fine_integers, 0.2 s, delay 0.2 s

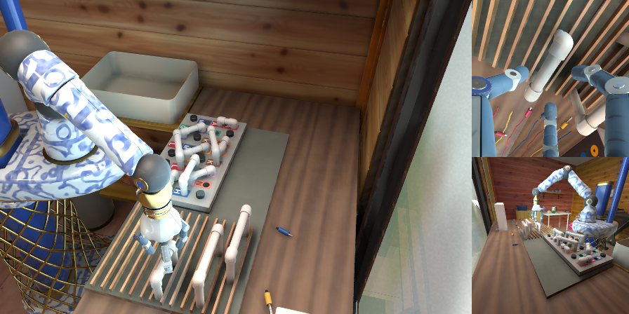R 381 -362 123, 1 0 -100, 97 -26 1, 61, tips 0 -39 147, 33 19 147, -33 19 147. Base. Camera 540 -947 920, 0 76 -65, 100 0 1
38096,-36223,12284,24884,19073,49,6054,0,-3865,14662,3325,1873,14714,-3294,1895,14691,0,0,0

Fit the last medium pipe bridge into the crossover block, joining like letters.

37830,-36105,9448,24886,19085,49,2584,0,-1964,14667,1569,898,14678,-1651,980,14651,-12,-13,0
